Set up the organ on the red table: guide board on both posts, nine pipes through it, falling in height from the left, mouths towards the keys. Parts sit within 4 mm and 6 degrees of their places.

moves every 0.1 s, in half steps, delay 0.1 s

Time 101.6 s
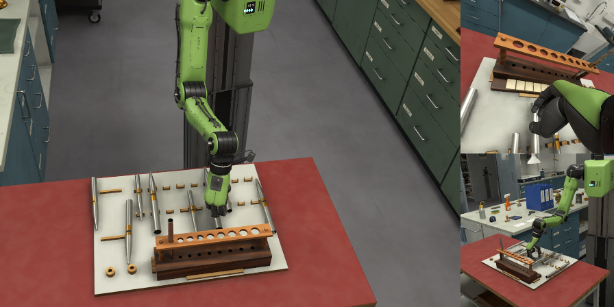C543 R514793507514595528470531410017t515531624i524562625m506563625r490540566e485748583

R526494522519530495500
R526492522517528496500
R526490520515526496500
R520492515514522498500
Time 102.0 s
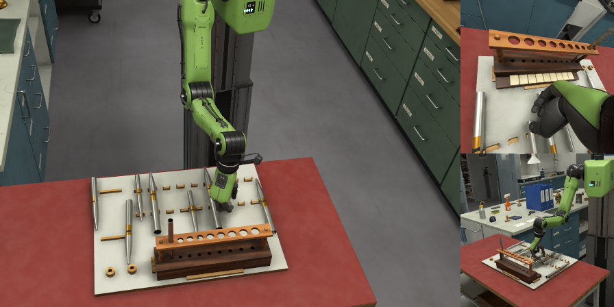C543 R520792512526590536453544424017t515531624i524562625m506563625r490540566e491747581

R516494513512516499500
R513496509508512500500
R508496508506508499500
R505498505
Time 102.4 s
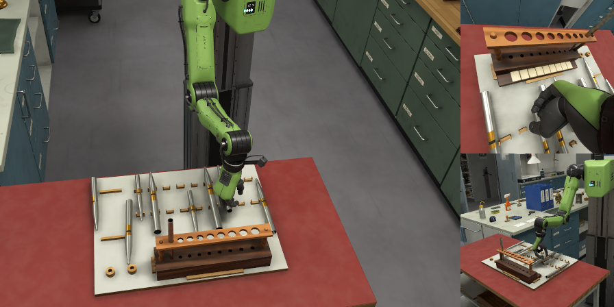C543 R524791514531586540445551434017t515531624i524562625m506563625r490540566e494746580

R502500501500502500500
hold
hold
hold
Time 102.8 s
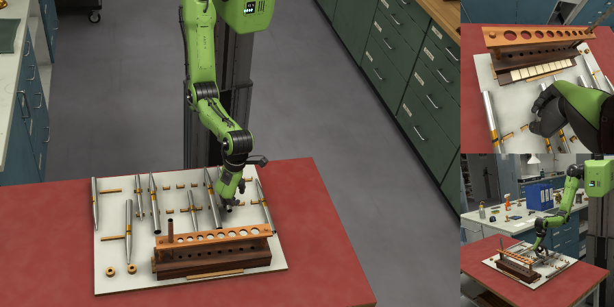C543 R525790515533585540443552437017t515531624i524562625m506563625r490540566e495746580

B500500493
B500500482
B500500468
R496500501 B500500455
B500500444
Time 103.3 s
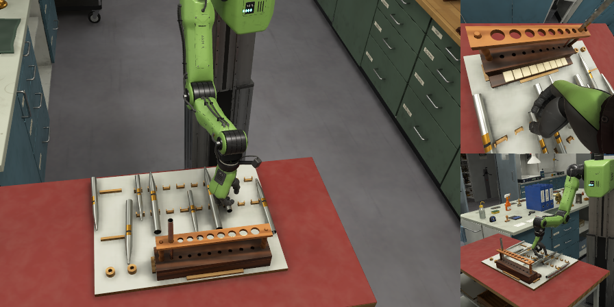C543 R521790515534586539441552438017t515531624i524562625m506563625r490540566e491746581

B500500436
R500498500 B500500429
B500500425
B500500422
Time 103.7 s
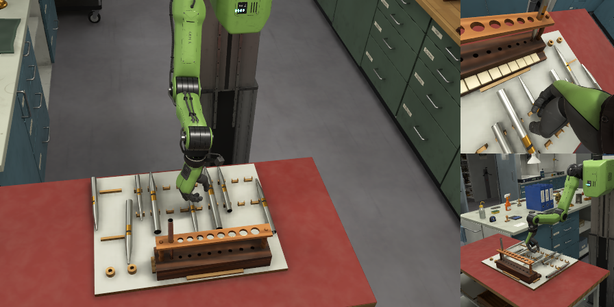C543 R493790517541586532430552451017t515531624i524562625m506563625r490540566e479746587

B500500422
B500500424
B500500430
B500500437
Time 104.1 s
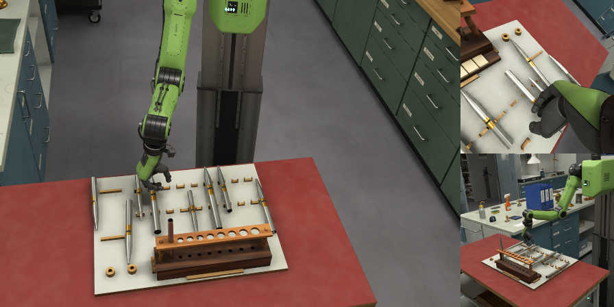C543 R464790527547586521420552468017t515531624i524562625m506563625r490540566e465746598

B500500446
B500500457
B500500469
B500500482
